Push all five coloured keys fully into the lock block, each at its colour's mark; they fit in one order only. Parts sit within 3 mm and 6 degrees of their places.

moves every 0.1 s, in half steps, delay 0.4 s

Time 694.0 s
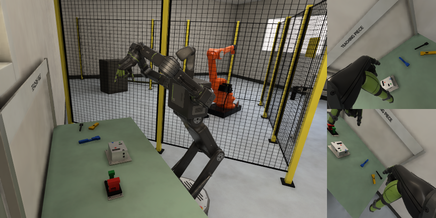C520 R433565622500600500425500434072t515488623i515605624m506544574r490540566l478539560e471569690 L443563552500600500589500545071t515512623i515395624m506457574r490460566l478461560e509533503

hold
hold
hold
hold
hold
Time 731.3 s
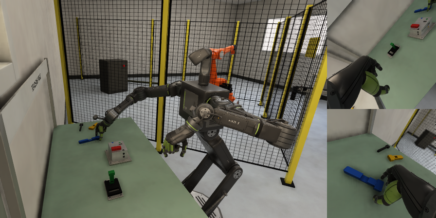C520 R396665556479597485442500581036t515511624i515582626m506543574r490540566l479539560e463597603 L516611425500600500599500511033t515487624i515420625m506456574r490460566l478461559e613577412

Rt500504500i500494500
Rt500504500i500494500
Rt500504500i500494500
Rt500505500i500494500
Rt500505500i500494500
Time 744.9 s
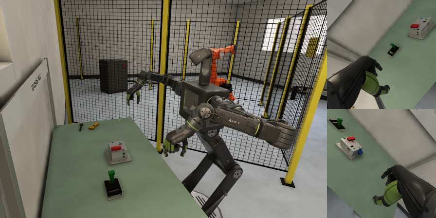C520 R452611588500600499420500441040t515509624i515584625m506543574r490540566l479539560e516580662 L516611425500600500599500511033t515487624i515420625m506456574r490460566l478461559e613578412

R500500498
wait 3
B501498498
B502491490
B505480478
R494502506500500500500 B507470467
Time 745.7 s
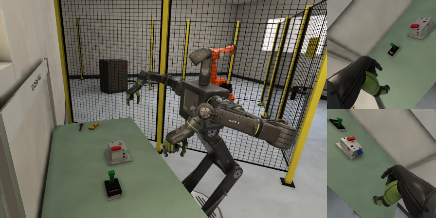C520 R452611588500600500419500441040t515509624i515584625m506543574r490540566l479539560e516580662 L516611425500600500599500511033t515487624i515420625m506456574r490460566l478461559e613578412

B509461457
B510453448
B511447441
B512443437
B513439433
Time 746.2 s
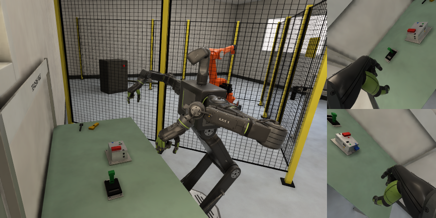C520 R451611600500600500416500446040t515509624i515584625m506543574r490540566l479539560e519580671 L506611434500600501600500506033t515487624i515420625m506456574r490460566l478461559e601578416

B513439432
B512439432
B512441435
B511445439
B510451445
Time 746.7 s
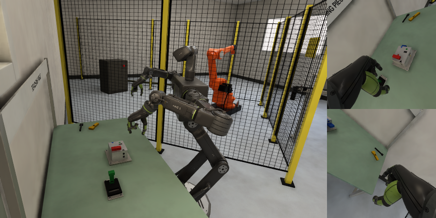C520 R453611653500600500406500466040t515509624i515584625m506543574r490540566l479539560e535580705 L468611478500600500598500483033t515487624i515420625m506456574r490460566l478461559e557578438

B509458453
B508466462
B506476472
B503486484
hold
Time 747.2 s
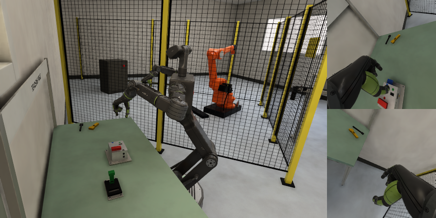C520 R466612702500600500401500488040t515509624i515584625m506543574r490540566l479539560e560580736 L442611528500600500592500461033t515487624i515420625m506456574r490460566l478461559e518578472

hold
hold
hold
hold
hold
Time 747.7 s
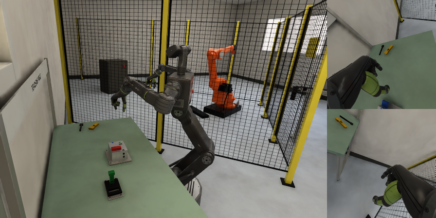C520 R477612724500600500400500499040t515509624i515584625m506543574r490540566l479539560e571580746 L434611554500600500587500451033t515487624i515420625m506456574r490460566l478461559e505578487

hold
hold
hold
L483510509502498500500t500506500i500493500
L462524523504494498500
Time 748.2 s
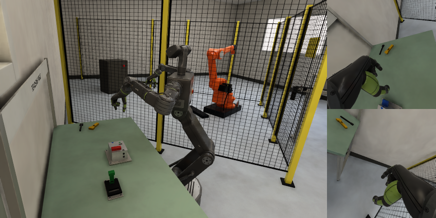C520 R477611723500600500400500499040t515509624i515584625m506543574r490540566l479539560e571580746 L434611553500600500587500451033t515487624i515420625m506456574r490460566l478461559e505578486

L438538535506492496500
L419548544508490495500
L411554549510488497500t500501500
L408556551510486497500
L406558551510486497500
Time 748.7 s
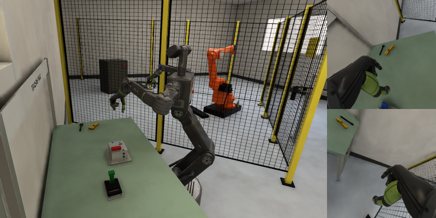C520 R477611723500600500400500499040t515509624i515584625m506543574r490540566l479539560e571580746 L431612555500600501588500452037t515489624i515417625m506456574r490460566l478461559e500578487

L406556553510486497500e420522552
L408556551510486499500e422522560
L408556551510486499500
L410556551510486499500
L408554551510486499500
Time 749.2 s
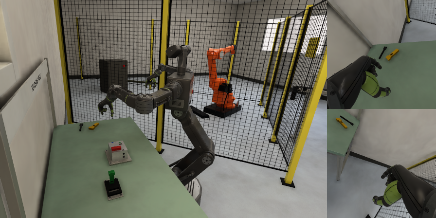C520 R477611723500600500400500499040t515509624i515584625m506543574r490540566l479539560e571580746 L408627568505599510592499462043t515493624i515414625m506456574r490460566l478461559e476583498

L413554547510488499500
L429552539510488501500
L456548523
L481538507502496502500
L496518498
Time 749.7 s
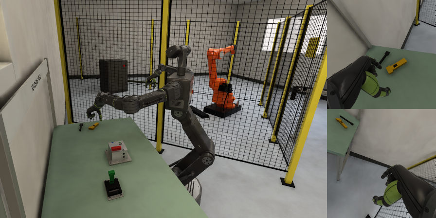C520 R477611723500600500400500499040t515509624i515584625m506543574r490540566l479539560e571581746 L380644584506598520597499475043t515493624i515414625m506456574r490460566l478461559e457591517

hold
L502498498
hold
hold
hold
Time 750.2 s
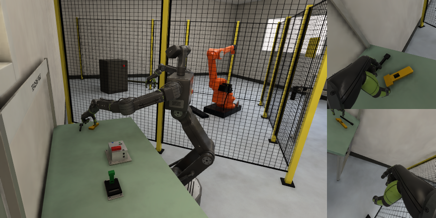C520 R477612723500600500400500499040t515509624i515584625m506543574r490540566l479539560e571581746 L370656591505597525598500480043t515493624i515413625m506456574r490460566l478460559e451598528

L500498496
hold
hold
hold
L508518501t500495500i500506500e500502502
L512536503
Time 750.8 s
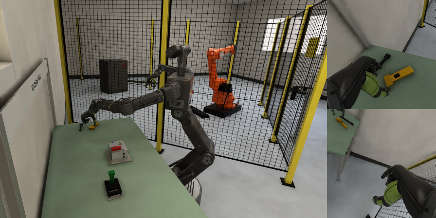C520 R477612723500600500400500499040t515509624i515584625m506543574r490540566l479539560e571581746 L369656590505597525598500481043t515493624i515413625m506456574r490460566l478460559e451598528

L510540503t500495500i500506500
L504534500t500496500i500505500
L502518498t500497500i500505500
Lt500497500i500505500
L502498500t500496500i500505500
Lt500496500i500504500
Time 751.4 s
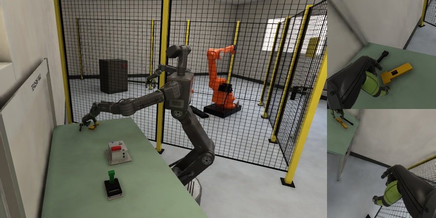C520 R477612723500600500400500499040t515509624i515584625m506543574r490540566l479539560e571580746 L371661591505597525598500480036t515489624i515419625m506456574r490460566l478461559e452600528

Lt500496500i500504500
Lt500496500i500504500
Lt500496500i500504500
Lt500496500i500504500
Lt501500500i500501500
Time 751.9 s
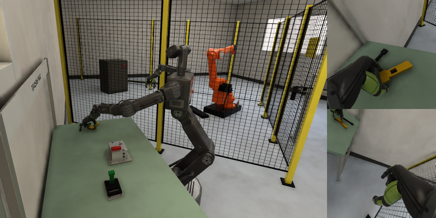C520 R477612723500600500400500499040t515509624i515584625m506543574r490540566l479539560e571580746 L371665591505597525598500481027t515483624i515426625m506456574r490460566l478460559e452601529

Lt501485497i501514496m500500499r500500499l501500499
Lt503471491i504528490m500500497r500500497l500500497
Lt504460485i506537483l501500497
Li506536484m500500497r500500497
L502492498t504461485i506538483m500500497r500500497l501499498
L502472498m500500497l501500498
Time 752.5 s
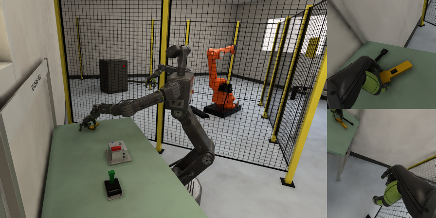C520 R477612723500600500400500499040t515509624i515584625m506543574r490540566l479539560e571580746 L371665591505597525598500481021t515480624i515430625m506456574r490460566l479461559e452601529

L502448498m500500497r500500497l500500498
L500418498m500500497r500500497l500500498
L500396498e497454486
L502388500m500500497r500499497l500499498e497450488
L502394500e497456492
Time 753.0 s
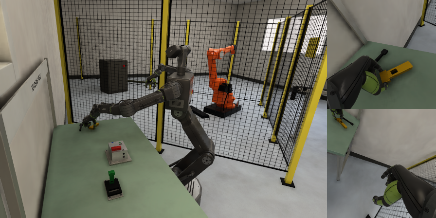C520 R477612723500600500400500499040t515509624i515584625m506543574r490540566l479539560e571580746 L371663591505597525598500480018t515477624i516431625m506456569r490460561l479460555e452600528

L502418500
L502444498m500499498r500499499l500499499
L502472498
hold
Lr499499499
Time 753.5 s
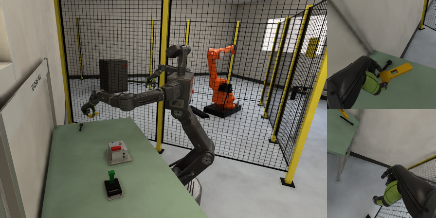C520 R477612723500600500400500499040t515509624i515584625m506543574r490540566l479539560e572580746 L371637591505597525598500481018t514477624i516431625m506456565r490459557l478459552e451589525

hold
L502496498
B499500505
B498500513
B497499523
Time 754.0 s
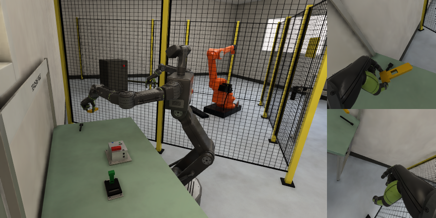C520 R477612723500600500400500499040t515509624i515584625m506543574r490540566l479539560e571580746 L371630591505597525598500481019t514477624i516431625m506455563r490458556l478458551e451586525

B496499532
B495499540
B494499548
B492498556
B491498562
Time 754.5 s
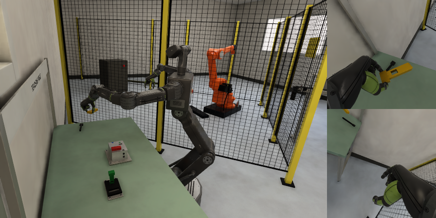C520 R473612721500600500400500495040t515509624i515584625m506543574r490540566l479539560e567580747 L373630585504597525599500484019t514477624i516431625m506455563r489458556l478458551e455586521

B491498568
B491497571
Lt506462484r500499500 B490497575
B489497578
B489498580
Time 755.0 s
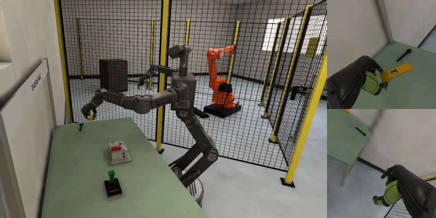C520 R458612705500600500403500476040t515509624i515584625m506543574r490540566l479539560e545580749 L386630552499597526600500504019t514477624i516431625m506455563r489458556l478458551e479586506

B490497580
B490497578
B490497577
B490498574
B490498570
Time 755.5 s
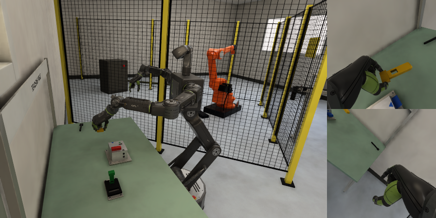C520 R441612678500600500414500449040t515509624i515584625m506543574r490540566l479539560e512580745 L416630510492597524595500532018t515476624i516430625m506455563r490457556l478458551e519586493

B491498565
B492498559
B493498553
B494499545
B495499536
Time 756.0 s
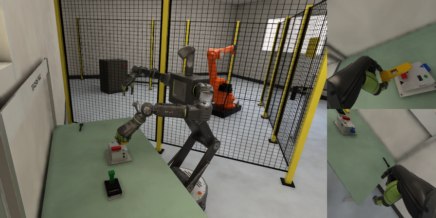C520 R433612646500600500433500426040t515509624i515584625m506543574r490540566l479539560e482580731 L457630479485597521581500558018t515476624i516430625m506455563r490457556l478458551e561586492

B497499527
B498499519
B499500510
hold
hold
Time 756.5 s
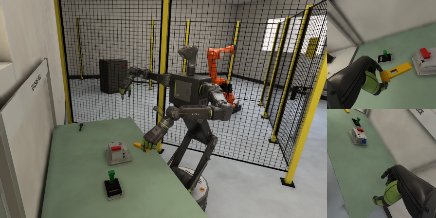C520 R433612626500600500447500415040t515509624i515584625m506543574r490540566l479539560e465580717 L487630466482597518570500572018t515476624i516430625m506455563r490457556l478458551e588586497

hold
hold
L499502518500492502500
L495508538502480502500
L489516561502470502500
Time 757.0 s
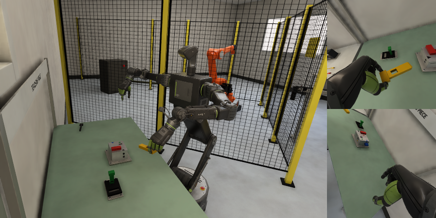C520 R434612621500600500451500413040t515509624i515584625m506543574r490540566l479539560e461580714 L495630463481597517566500575018t515476624i516430625m506455563r490457556l478458551e593586499

L484520579502462502500
L481524592502456502500
L479526596502452504500
L477524596502450506500
L479524596502450506500e427522512
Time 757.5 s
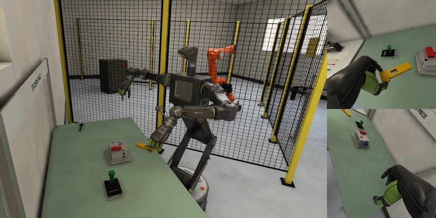C520 R434611621500600500451500413040t515509624i515584625m506543574r490540566l479539560e462580714 L493633473477596514552500585018t515476624i516430625m506455563r490457556l478458551e593587499

L481526596500452504500e415522518
L479528596500452504500
L477530596500450504500
L479534594500450504500
L478536584500456504500
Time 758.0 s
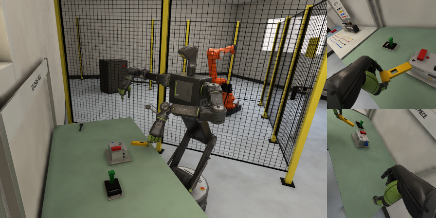C520 R433612621500600500451500413040t515509624i515584625m506543574r490540566l479539560e462580714 L486640498469595503510500600018t515476624i516430625m506455563r490457556l478458551e580593501

L477538568500464504500e424536558
L479534536500478502500
L483526507500492500500
L492512497500498500500
L498502498
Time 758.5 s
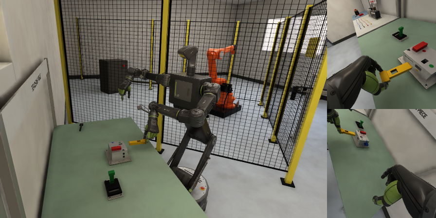C520 R433612621500600500451500413040t515509624i515584625m506543574r490540566l479539560e461580714 L480649521467594490470500595018t515476624i516430625m506455563r490457556l478458551e554605513

hold
hold
L496494498
L488494495
L483496493498500500500
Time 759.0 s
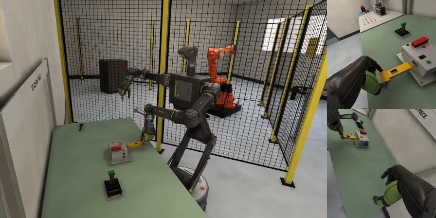C520 R434612621500600500451500413040t515509624i515584625m506543574r490540566l479539560e461580714 L476655525468594486460500592018t515476624i516430625m506455563r490457556l478458551e547608519

L485498493
L488498495
L490498495
L494498496
hold
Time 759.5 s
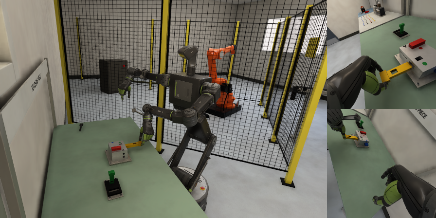C520 R433612621500600500451500413040t515509624i515584625m506543574r490540566l479539560e461580714 L472655524469594486460501592018t515476624i516430625m506455563r490457556l478458551e546607521

hold
hold
hold
L498498498
L494498494
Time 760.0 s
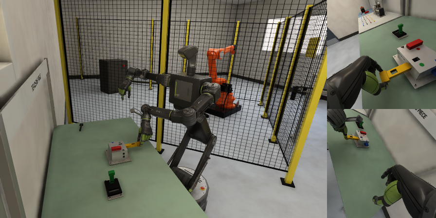C520 R434611621500600500451500413040t515509624i515584625m506543574r490540566l479539560e461580714 L471655523469594486460501592018t514476624i515430625m506455563r490457556l478458551e544607522

L487498493
L481496491
L479496492t508463485
hold
hold
hold
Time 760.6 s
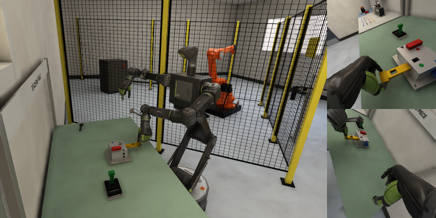C520 R434611621500600500451500413040t515509624i515584625m506543574r490540566l479539560e461580714 L470655522469594486460501591018t513476624i515430625m506455563r490457556l478458551e543607522

hold
L481496493
L469496486
L461496483t509463485
L458496481e473484518
L458496481
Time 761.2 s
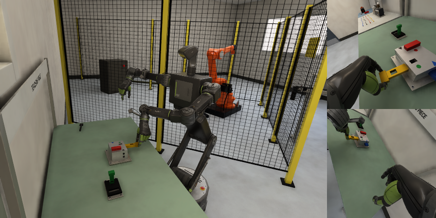C520 R434611621500600500451500413040t515509624i515584625m506543574r490540566l479539560e461580714 L468655522469594486460501591018t513476624i515430625m506455563r490457556l478458551e542607523

L458498481
L458496481
L460496481498502504500
L465498483
L471498486
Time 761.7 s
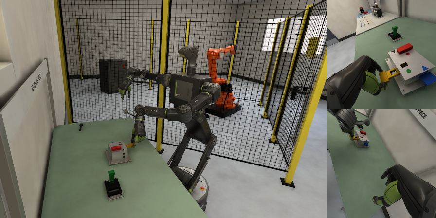C520 R434611621500600500451500413040t515509624i515584625m506543574r490540566l479539560e461580714 L461655519469594486459501591018t513476624i515430625m506455563r490457556l478458551e537604527

L481496491
L492496495
L498498496t511463486
L504498500
hold
